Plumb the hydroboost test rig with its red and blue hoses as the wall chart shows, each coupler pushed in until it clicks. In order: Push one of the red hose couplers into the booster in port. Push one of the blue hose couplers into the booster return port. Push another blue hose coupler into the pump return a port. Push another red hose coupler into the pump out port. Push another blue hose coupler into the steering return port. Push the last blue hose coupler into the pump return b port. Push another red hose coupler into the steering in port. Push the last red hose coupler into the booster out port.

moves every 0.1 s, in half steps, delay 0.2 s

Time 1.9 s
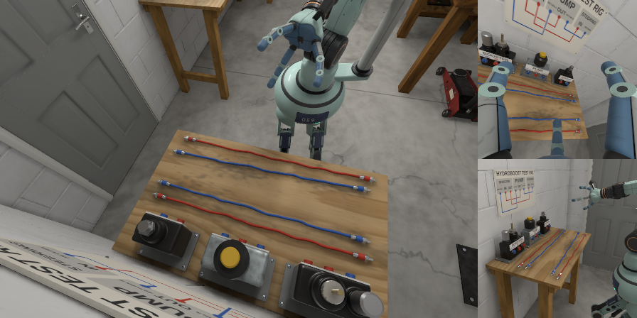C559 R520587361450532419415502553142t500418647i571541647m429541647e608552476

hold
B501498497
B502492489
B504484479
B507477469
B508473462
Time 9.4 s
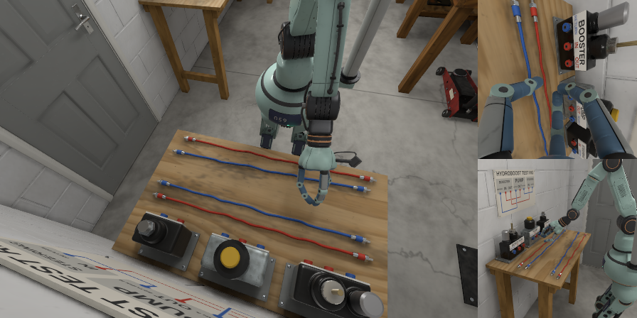C559 R541649304496568427425449457018t500466646i507504647m493504647e542532396

R533518455506470482500
R533522452507470480500
R534526451507470480500
R536530452507468480500
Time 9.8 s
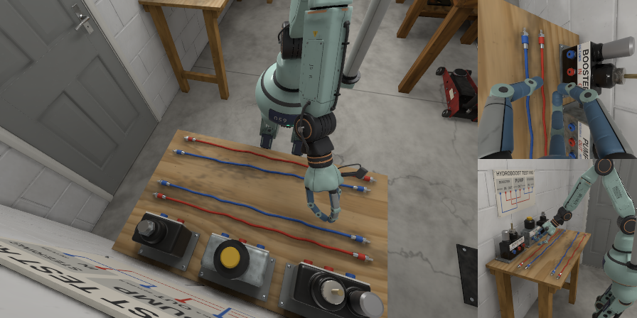C559 R550653293520570432430462440018t500466646i507504647m493504647e539537387

R534532453507468480500
R532536457508468479500
R528540459507468480500
R527546463506470482500
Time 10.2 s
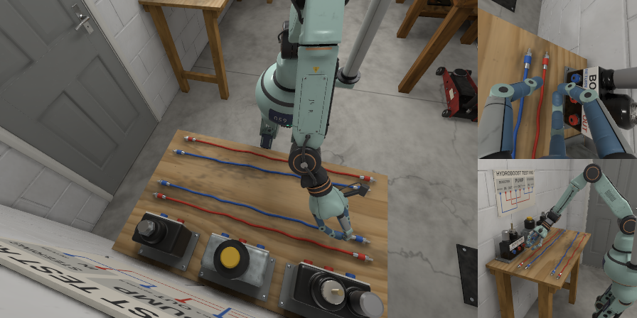C559 R558660283545569444442475422018t500466646i507504647m493504647e536547374

R525552466506474482500
R516548475504482488500
R511542486
R508526493
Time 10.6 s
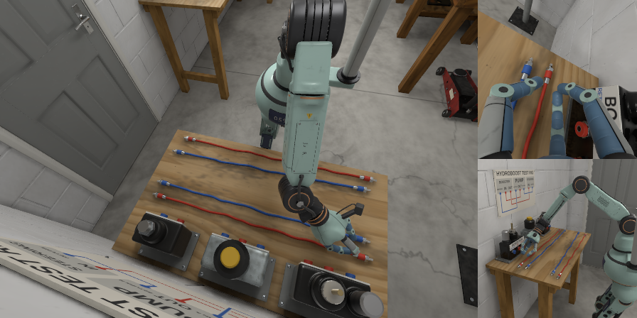C559 R564670275564565459457487411018t500466646i507504647m493504647e532564360

R504510498
hold
hold
hold
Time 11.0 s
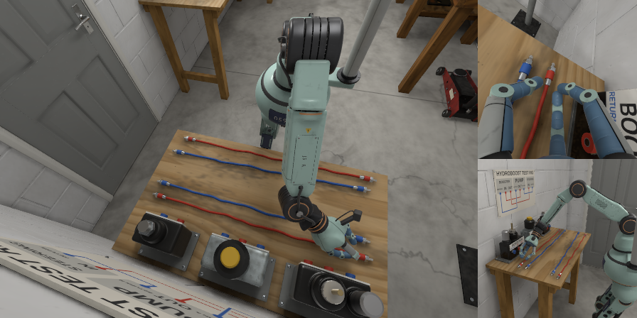C559 R566675274566564460459487410018t500466646i507504647m493504647e532570356

R509506494
R517514487500498500500
R518522486
R517526487500498500500
R510528493
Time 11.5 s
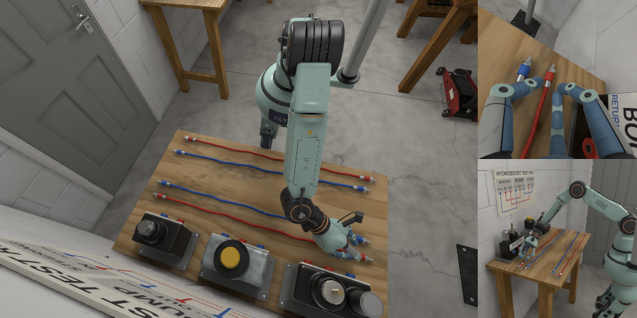C559 R567676273566564461459487410018t500466646i507504647m493504647e533572355

R505526496
R501520498
R501514498
R500510500
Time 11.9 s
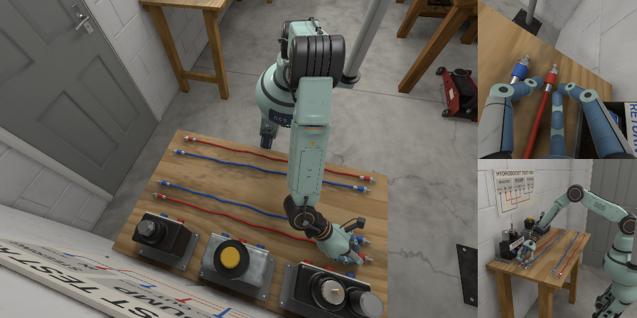C559 R570682271566564462460487409018t500466646i507504647m493504647e534577352

Rt500501500m499499499
Rt500502500
Rt500502501m498498499
Rt500504501i496498500m503498501
R498506499i496498499m502498501
R500504497t500505500
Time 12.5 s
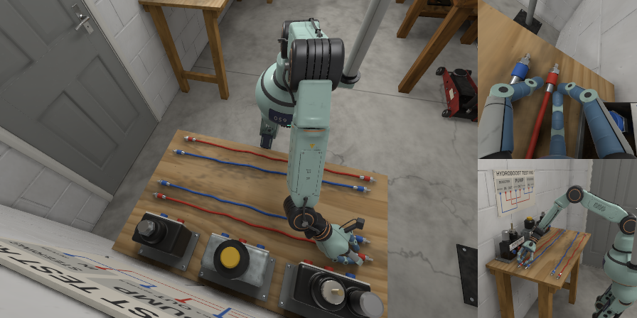C559 R570683271567564462460488409017t500467646i508504647m494504646e534578352

Rt500506499
Rt500506499
Rt500506500
R498502499499500502500t500505500
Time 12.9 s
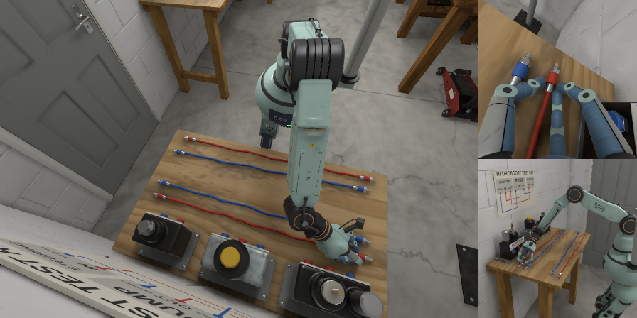C559 R570683271567564462460488409013t500471647i507503648m494503647e534578352

Rt500505500
Rt500508497i487494492m511494493
Rt500524487i468483472m530483473
R500502500t500536475i456477448m541477449
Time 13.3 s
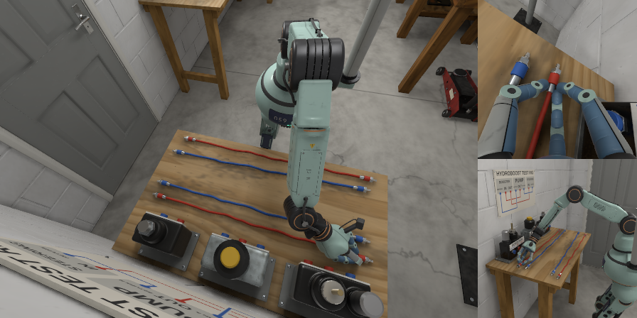C559 R570683271566564461460487409009t500476647i508503648m495502647e534578352

Rt500537474i456476446m542477448
Rt500538472i454475439m542476442
Rm542475442
hold
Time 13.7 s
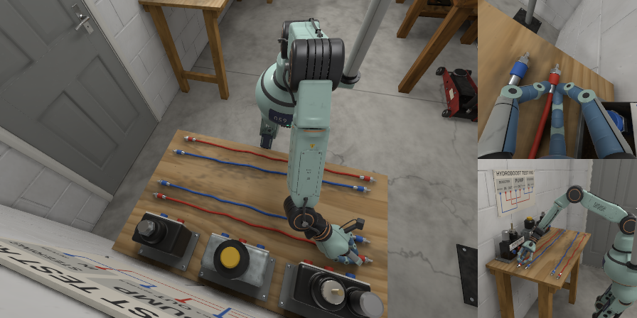C559 R570683271566564461460487409004t500481644i506503647m497502646e534578352

hold
R500484503
R501468508500504500500
R500464510500516500500t500534476i455476444m541476447
R502470511500530500500t500519487i458485456m536481458
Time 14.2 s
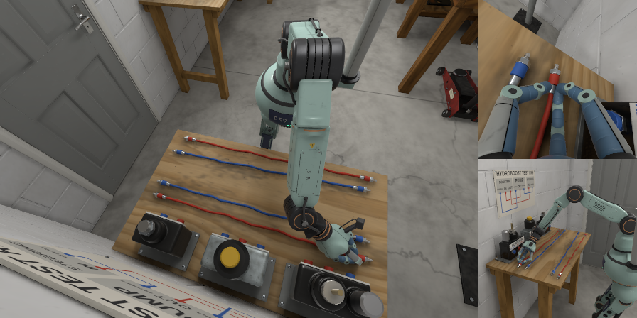C559 R570682271566564461460487409003t500481644i506502647m498502646e534577352

R500474513500536500500t500520486i456487454m531478459
R499480512500536500500t500491507i492508502m491497506
R498482513499536502500i495510502m488499506
R496484515500536500500t500493506i495510501
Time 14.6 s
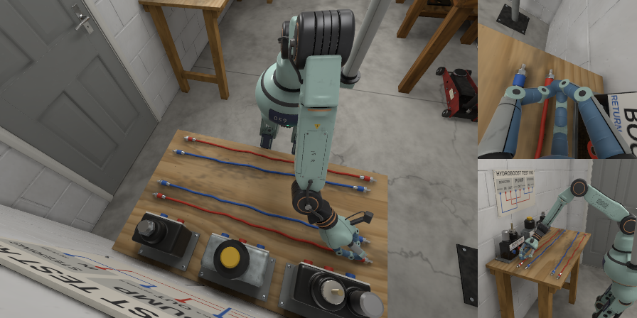C559 R570675273558564449443487419005t500490640i508492645m509503641e536566358

R496484515498536499500t500499503
R498488513498532499500t500504501m499496499
R498494506500518500500t500505500
Rt500506500
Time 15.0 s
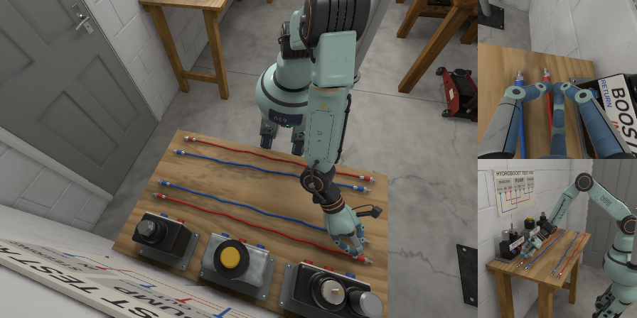C559 R568671275542563435423486437005t500482647i505498647m495506648e541559363

R498500499t500506500
Rt500506500
Rt500495500i501503500m500500498
Rt500480499i501502499
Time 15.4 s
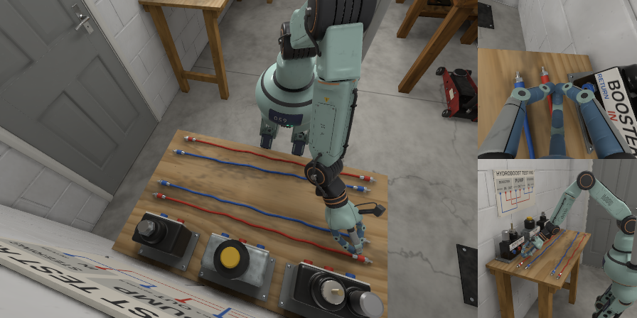C559 R568671276537563432419486443001t500488647i506501647m493504649e543557364

hold
Rt500481499
hold
hold
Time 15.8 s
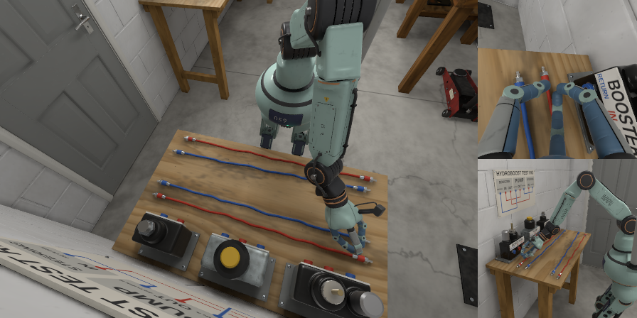C559 R568671276537563432419486443012t500474647i507503647m493504647e543557364

hold
hold
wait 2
R493498492500486500500
R488498486500470500500
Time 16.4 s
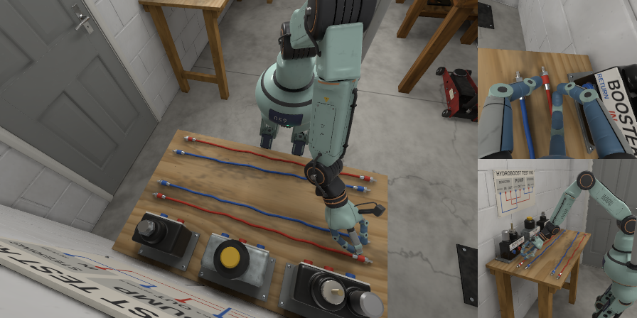C559 R568671276537563432419486443019t500465646i507503647m493504647e543557364

R485504484500464500500
R485508486502464501500
R487508488502462501500
R487510488502462501500
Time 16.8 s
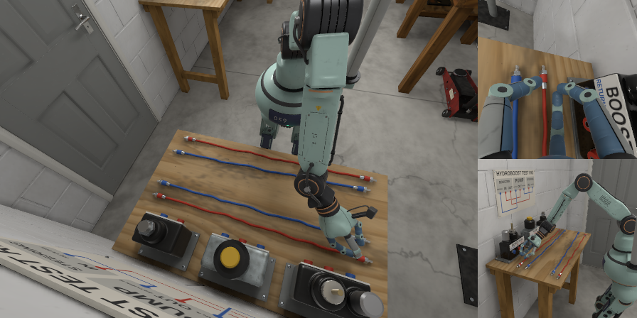C559 R566671274550563441432486428019t500465646i507503647m493504647e538560362

R488516489502464501500
R490516490500470500500
R494510495500482500500
hold
